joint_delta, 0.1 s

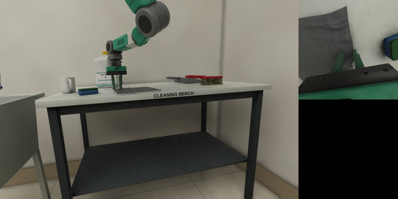R joints 103 38 -126 111 30 -87 19, 295 -59 885, 0 0 -100, -16 99 0, 28. Torso joints 380. Base. Camera -604 -50 970, 96 -21 -18, -22 -97 -4

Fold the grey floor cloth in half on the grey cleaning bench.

R497495502481497513499500 B500500500
